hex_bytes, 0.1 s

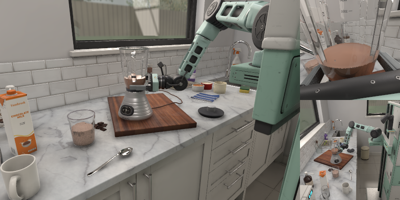R -81 225 954, -100 0 -2, -2 -17 99, 110. Camera 422, 0 31 95, 100 0 0

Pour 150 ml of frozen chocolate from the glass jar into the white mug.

8008007FF8008008005D1
